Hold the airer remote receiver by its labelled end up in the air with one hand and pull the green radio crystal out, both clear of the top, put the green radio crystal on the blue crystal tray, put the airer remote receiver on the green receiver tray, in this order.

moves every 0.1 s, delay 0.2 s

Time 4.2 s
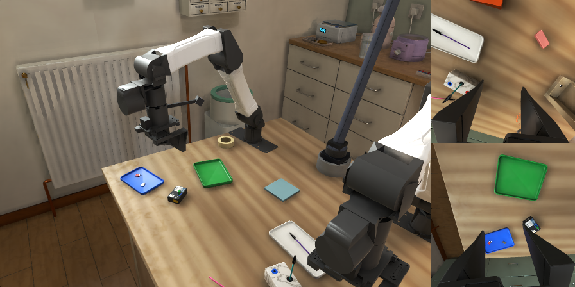C531 R468627462502600502565500424075 L564629349501600502565500424075

hold
R500503496499498501500
R501507489498494502495
R502511481496489503500
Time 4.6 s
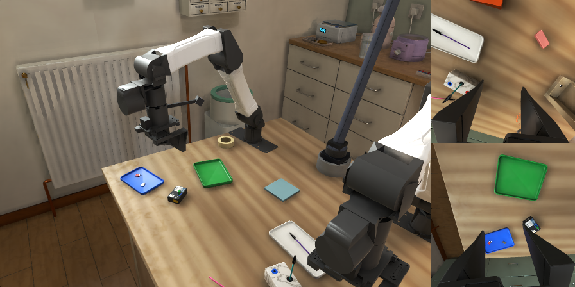C531 R468627462502600501565500424075 L564629349501600502565500424075

R504514473495484504496
R504517468494481504500
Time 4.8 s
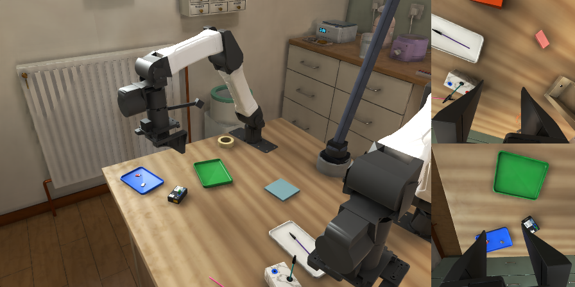C531 R468629460501600500568499427070 L564629349501600502565501424075

R504518467494480504497
R504518468494481504500
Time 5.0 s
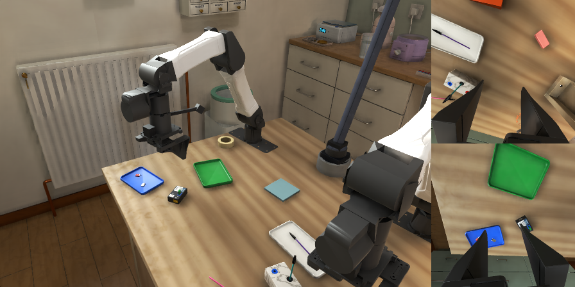C531 R469632454498600496576499436066 L564629349501600502565501424075

R504518472495483504500
R504515477496486503500
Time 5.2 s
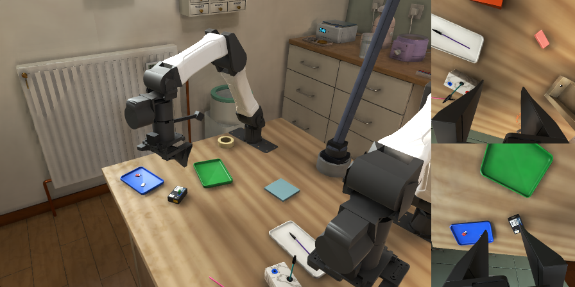C531 R470635447496599491584499446063 L564629349501600502565500424075

R503512482497490502500
R502508489498494501500
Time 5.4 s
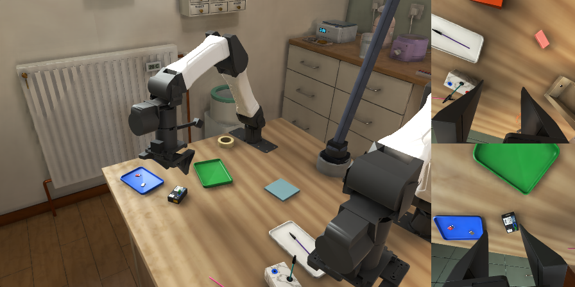C531 R470638442494599486590500456063 L564629349501600502565500424075

R501505495
hold
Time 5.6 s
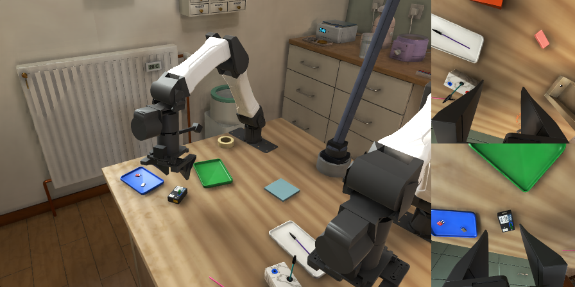C531 R471640439493598484592500461063 L564629349501600502565501424075

hold
hold
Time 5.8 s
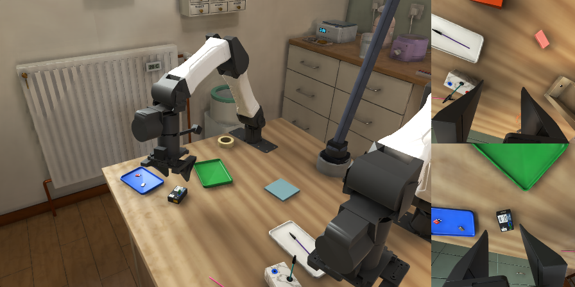C531 R471640438493598483593500462063 L564629349501600502565500424075

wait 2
R503511499501499501495
R504519498501499502490
R504524498501500502500
